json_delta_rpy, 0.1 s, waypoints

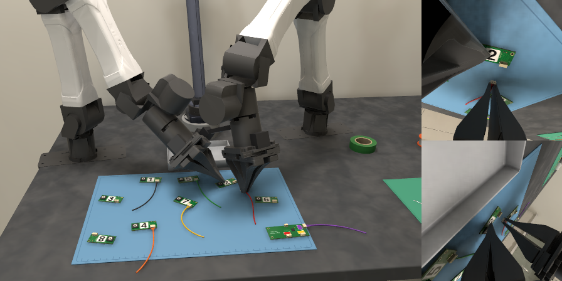R 260 -13 13, 61 55 -57, -2 73 69, 0. L 307 23 15, 36 10 -93, -30 95 -2, 5. Camera 962 -201 461, -87 21 -44, 23 97 0

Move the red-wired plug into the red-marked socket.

{"right": {"position": {"x": 0.3, "y": -0.6, "z": -0.4}, "rotation": {"roll": 0.2, "pitch": 0.3, "yaw": -0.2}}, "left": {"position": {"x": -4.9, "y": -1.1, "z": 1.3}, "rotation": {"roll": -0.4, "pitch": 2.1, "yaw": -0.6}, "grip": 0.00}}
